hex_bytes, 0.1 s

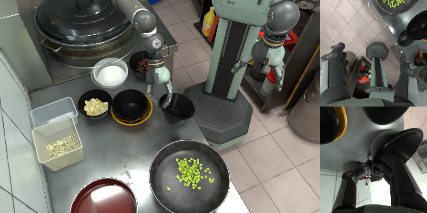R 6 870 633, 13 83 -54, 99 -16 0, 0, tips 0 -10 145, 23 10 147, 0 6 145, -23 8 146. L 319 679 602, 0 100 0, -93 0 36, 126, tips 0 76 145, 23 -74 147, 0 -74 147, -23 -74 147. Camera 1067, 0 82 58, 100 0 0

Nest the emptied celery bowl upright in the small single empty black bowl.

8EA7F07FA7D284E8CFFFF800800800800800800800800800800800800800800800800800800000800800800800800800800800800800800800
